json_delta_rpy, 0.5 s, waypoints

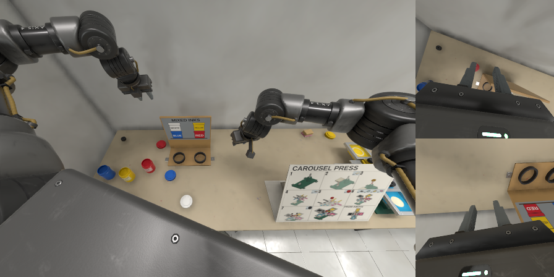R 540 21 204, 31 18 -93, -53 84 -1, 38. L 528 474 353, 41 19 -89, 47 -88 3, 38. Base. Head 20 52. Camera 122 27 729, 58 21 -79, 34 -94 0

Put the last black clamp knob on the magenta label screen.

{"right": {"position": {"x": -0.7, "y": 0.0, "z": 0.0}}, "left": {"position": {"x": -4.8, "y": 21.0, "z": -24.8}, "rotation": {"roll": -0.3, "pitch": 0.9, "yaw": 2.2}, "grip": 0.46}, "head": {"pan": -0.1, "tilt": 0.0}}
